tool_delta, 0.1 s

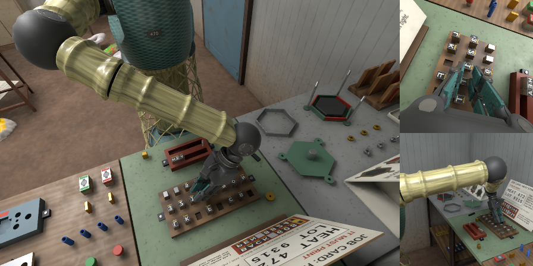R -37 621 289, -52 83 -22, -38 0 92, 19. Base. Camera 1529, -5 76 65, 100 6 0

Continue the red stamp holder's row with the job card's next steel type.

R501501498500500500489 B500500500
